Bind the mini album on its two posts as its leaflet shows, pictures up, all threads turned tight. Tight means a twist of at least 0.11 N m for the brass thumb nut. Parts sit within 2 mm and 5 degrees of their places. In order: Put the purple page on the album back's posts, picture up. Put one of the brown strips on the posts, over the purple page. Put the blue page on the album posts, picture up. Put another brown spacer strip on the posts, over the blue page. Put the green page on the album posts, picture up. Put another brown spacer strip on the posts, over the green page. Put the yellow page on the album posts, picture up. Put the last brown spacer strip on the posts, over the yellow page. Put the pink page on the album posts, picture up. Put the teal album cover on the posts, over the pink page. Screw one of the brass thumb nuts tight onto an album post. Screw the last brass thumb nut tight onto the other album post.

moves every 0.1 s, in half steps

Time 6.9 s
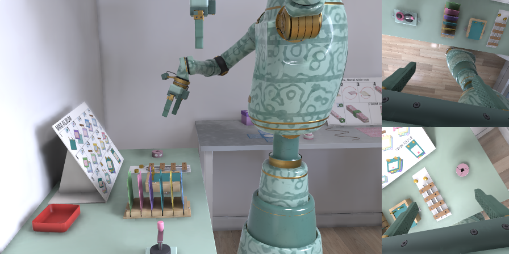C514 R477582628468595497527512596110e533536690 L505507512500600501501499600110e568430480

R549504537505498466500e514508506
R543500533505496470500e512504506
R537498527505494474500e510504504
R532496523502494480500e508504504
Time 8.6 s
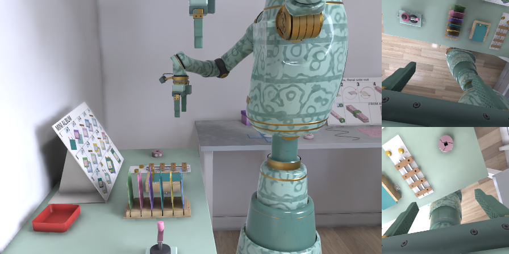C514 R487582628500600500519500598110e532538683 L504507502499600500499500600110e567430472

B520548522
B522554525
B524559528
B526562530
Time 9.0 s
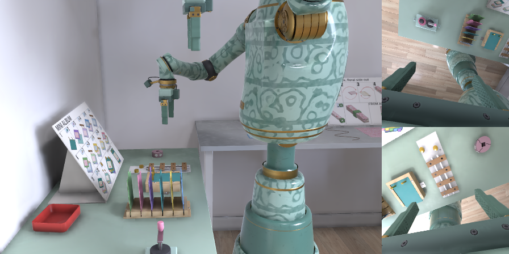C514 R475582598500600500512500599110e516538657 L501507474499600500492500600110e566430448

B526564530
B526563529
B525561529
B524557527
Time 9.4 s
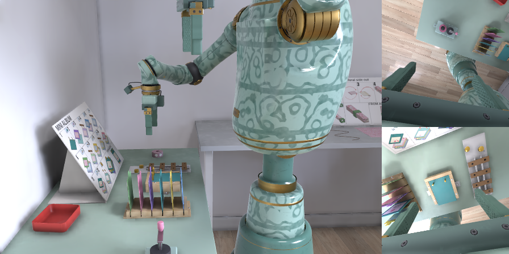C514 R464582561500600500503500600110e499538623 L501507439499600501483499599110e568430420

B521552524
B519545521
B515537518
L502498506 B512528513
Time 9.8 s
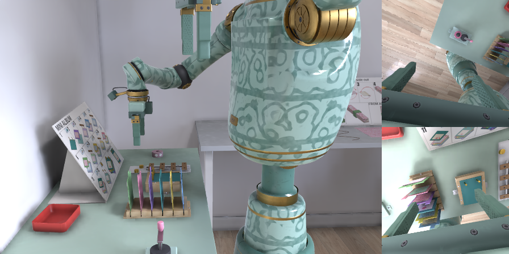C514 R458582533500600500497500600110e489538597 L502507413499600501477499597110e571430399

B508518508
B504508504
hold
hold
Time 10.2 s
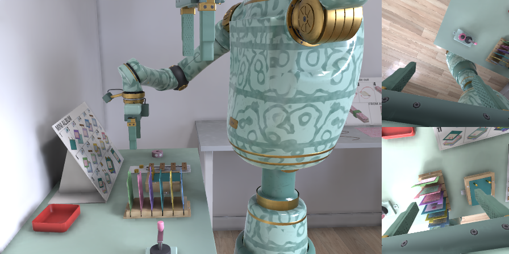C514 R456582526500600500495500600110e487538591 L503507408499600501475499597110e571430394

hold
hold
hold
hold
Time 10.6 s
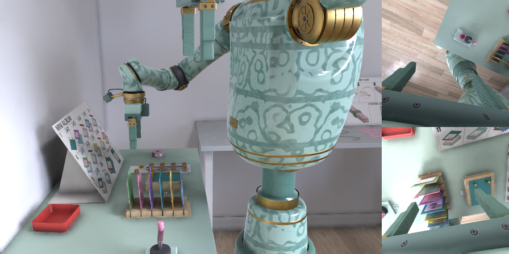C514 R456582526500600500495500600110e487538591 L503507408499600501475499597110e571430394

hold
hold
hold
hold
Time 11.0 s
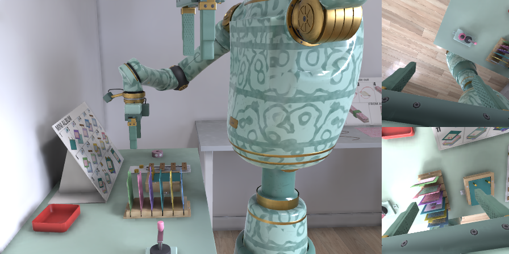C514 R456582527500600500495500600110e487538591 L503507408499600500475499597110e571430394

R508510488500500492500
R519522476500500482494
R527534465501500474500
R531540459503500468490
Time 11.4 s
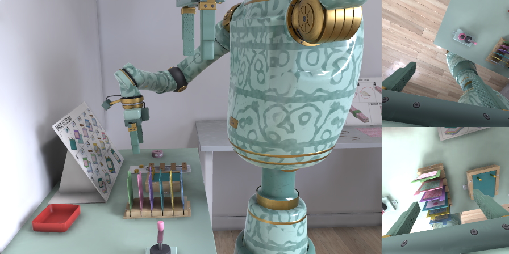C514 R460586522511599500495500600104e486539586 L503507408499600500475499597110e571430394

R533542455503500466500
R531540457501500466500
R527532465501500472500
R521524474500500480500
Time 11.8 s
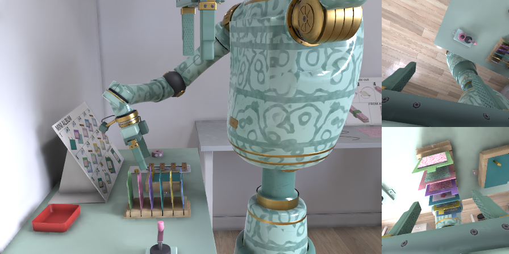C514 R466595513535594502495500600100e484542574 L503507408499600500475499597110e571430394

R512512486500500490500
R504504494500500498497
R500500500500500500497
hold
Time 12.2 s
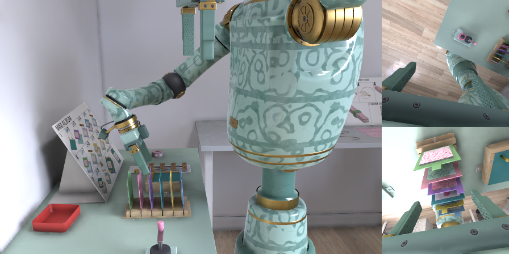C514 R467597511539592502495499600097e484542572 L503507408499600500475499597110e571430394

hold
hold
R502514502
R504532502500500500495
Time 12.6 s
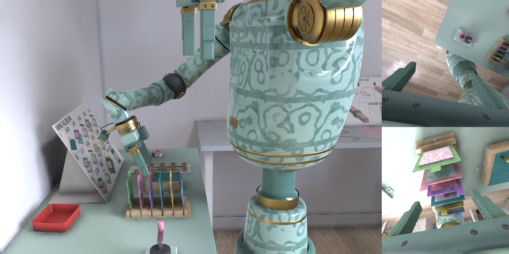C514 R468599512539592502495500600092e484543572 L503507408499600501475499597110e571430394

R506544500
R506546500
R504540502e522522488
R502528500
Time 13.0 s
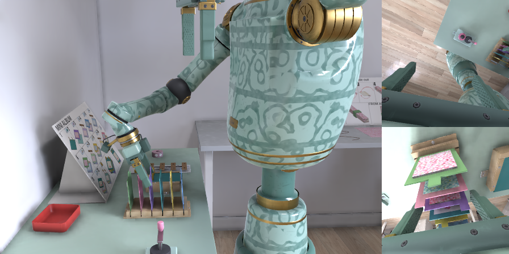C514 R469608512540592502495500600092e488547569 L503507408499600501475499597110e571430394

R502514500
hold
hold
R500498500500500502482
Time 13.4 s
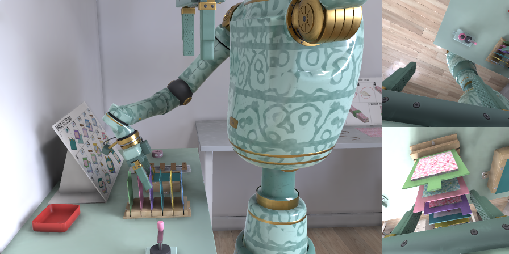C514 R469609512539592502495500600090e489548568 L503507408499600500475499597110e571430394

hold
hold
hold
R498496500
R498480500
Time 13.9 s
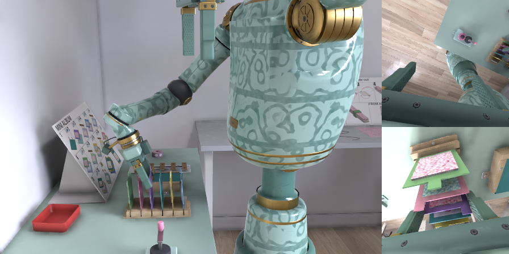C514 R469609512539592502495500600079e489548569 L503507408499600501475499597110e571430394

R498462502
R498446516
R497440534
R497452566
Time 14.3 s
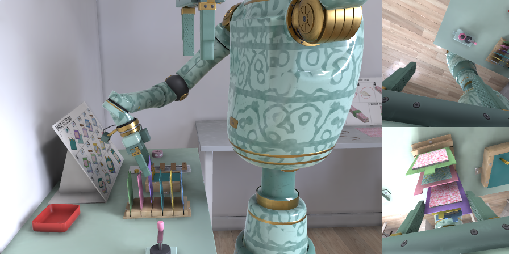C514 R468599515538593502495500600079e486544575 L503507408499600501475499597110e571430394

R498470592500500500500
R506482598498500510500
R518490590500500522500
R526494573499500530500e556500587
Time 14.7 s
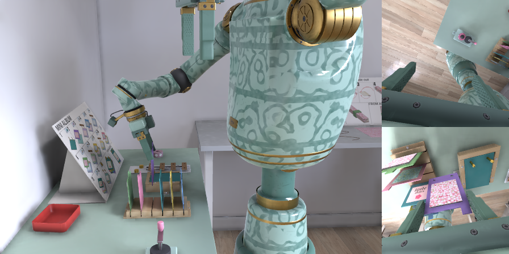C514 R469594534530595501495500600079e491540595 L503507408499600501475499597110e571430394

R531498555499500532500e560504573
R531502543499500534500
R531502537499500536500
R531504535499500536500
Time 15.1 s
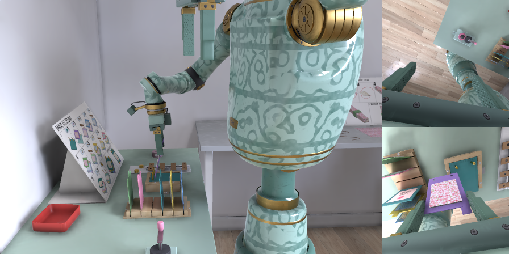C514 R475594544505600500495500600079e504540609 L503507408499600501475499597110e571430394

R531506533499500536500
R529508529499500536500
R527510525499500536500
R528512523499500538500
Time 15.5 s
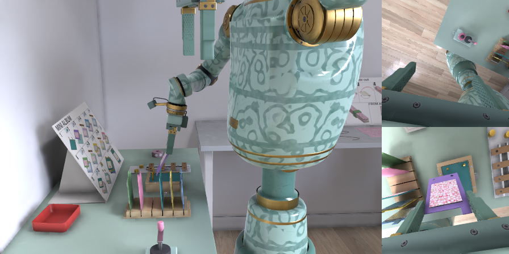C514 R482596550479598499495500600079e516538619 L503507408499600501475499597110e571430394

R526514521499500538500
R526516519499500538500
R524518519497500538500e556492519
R524520517497500538500e554494515
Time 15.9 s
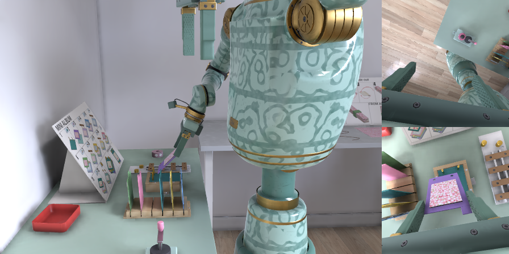C514 R487599554454589498495500600079e527535625 L503507408499600501475499597110e571430394

R522522516499500538500
R520522514499500538500
R518522512499500538500
R518524512499500538500
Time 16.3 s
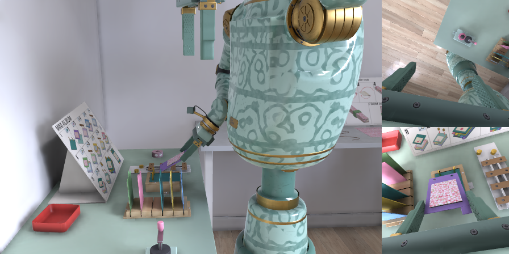C514 R492604557432573497495500600079e537536625 L503507408499600501475499597110e571430394

R518526512499500540500
R518528512499500538500
R518528510499498538500
R516526508499498536500
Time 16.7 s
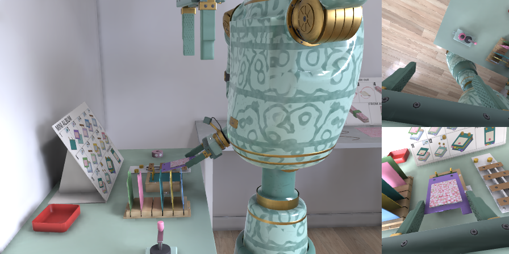C514 R495610560416555496496500600079e545541621 L503507408499600501475499597110e571430394

R514522506497500532500
R508514504498500520500
R502508502500500510500
hold
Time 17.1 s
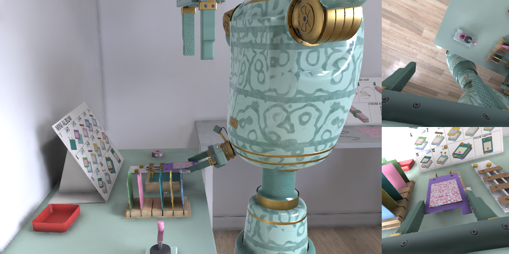C514 R498614561407537495495500600079e549545617 L503507408499600501475499597110e571430394

hold
hold
R486500500
R470500497500500502500
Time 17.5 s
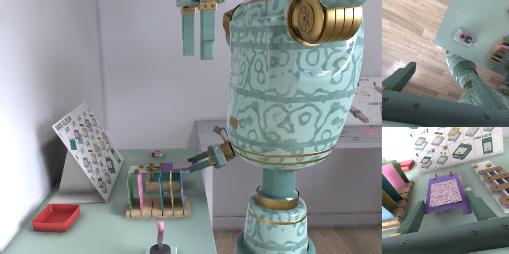C514 R497614561407537495495500600079e549545617 L503507408499600500475499597110e571430394

R458502497
R454502497
R460502497
R470504497
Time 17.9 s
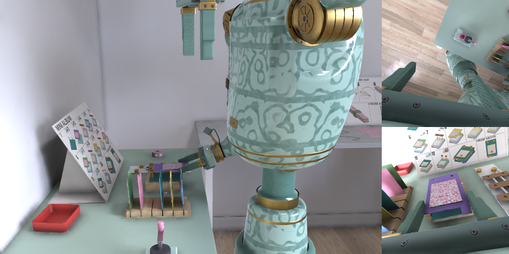C514 R488615560407536495495500600079e545547616 L503507408499600500475499597110e571430394

R484508500
R494510500
R502512500
R502512500
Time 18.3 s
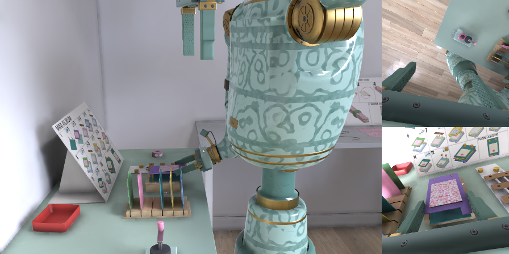C514 R486617560407536495495500600079e544548615 L503507408499600500475499597110e571430394

R502512500
R500510500
hold
R500500500
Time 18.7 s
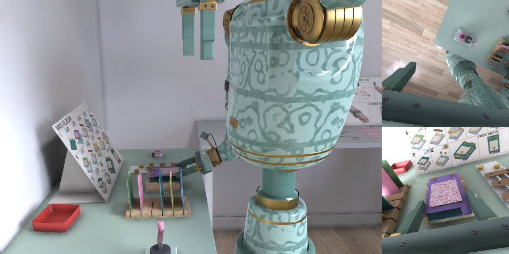C514 R486619560407536495495500600079e544549614 L503507408499600500475499597110e571430394

hold
hold
R500506500500500498500
R500512500500500496500
R500512500502500494500
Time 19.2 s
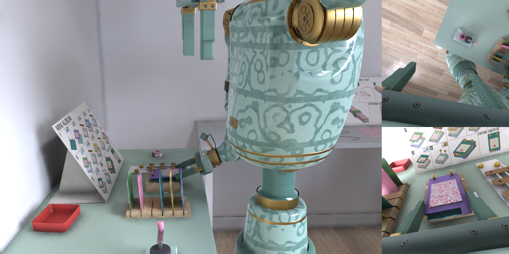C514 R486620560407537495495500600079e543549613 L503507408499600500475499597110e571430394

R500510500500500494500
R500506500500500496500
R500502500500500498513
R500500500
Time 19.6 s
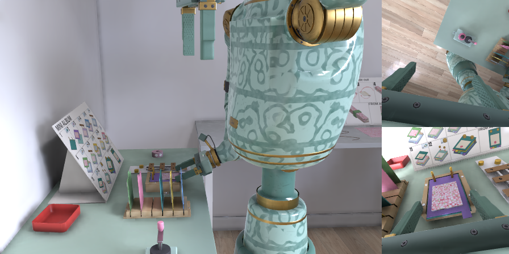C514 R486622560409540495495500600092e543549613 L503507408499600500475499597110e571430394

hold
hold
R500496500
R502482500500500496500
R502468502500500488500
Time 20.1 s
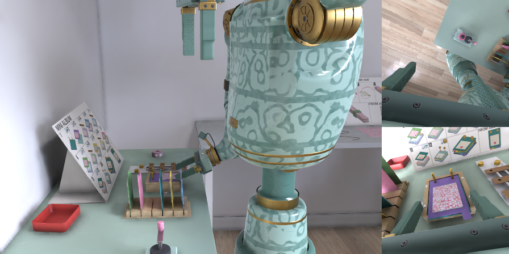C514 R486619560409542496495500600092e543548614 L503507408499600501475499597110e571430394

R502458512500500480500
R503458524503500472500
R503472536503500468500
R505488544501500466500
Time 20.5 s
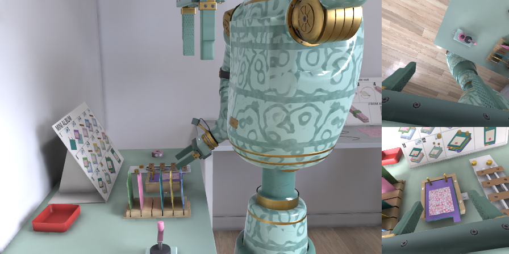C514 R486612566420560496495499600092e539538624 L503507408499600500475499597110e571430394

R505498548501500466500
R507500550501500464500
R505500552503500464500
R507500552503500464500
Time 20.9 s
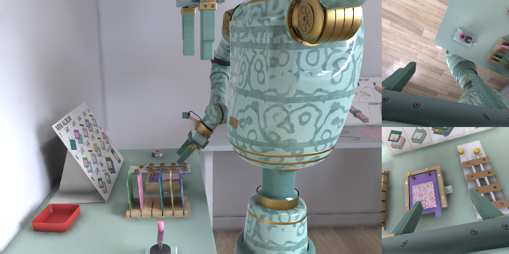C514 R488612576439579497495500600092e531524632 L503507408499600500475499597110e571430394

R507500552501500464500
R509500552501500464500
R509502552503500464500
R509506550503500464500
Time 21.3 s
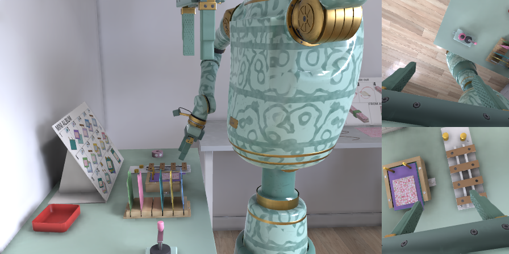C514 R490613587461592498495500600092e523510636 L503507408499600500475499597110e571430394

R509514548503500464500
R509522548503500464497
R509532544501500464500
R509538542501500466497
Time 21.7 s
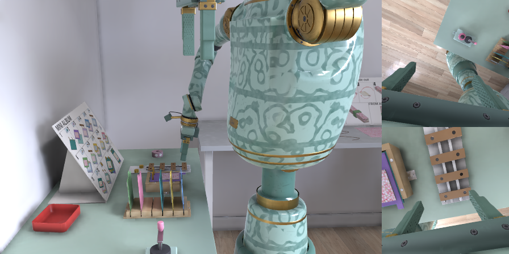C514 R491617596483598499495500600089e520505636 L503507408499600500475499597110e571430394

R509536534501500470500
R509528526503500476500
R506516514502500486500
R502506504500500494500
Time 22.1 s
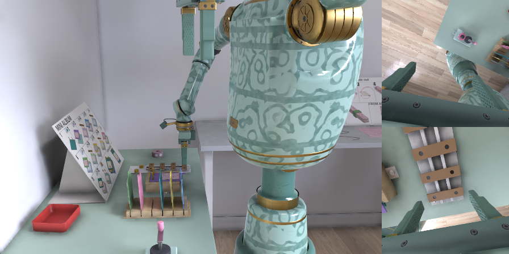C514 R492623602500600500495500600088e519509635 L503507408499600500475499597110e571430394

hold
hold
R502516500
R502532498
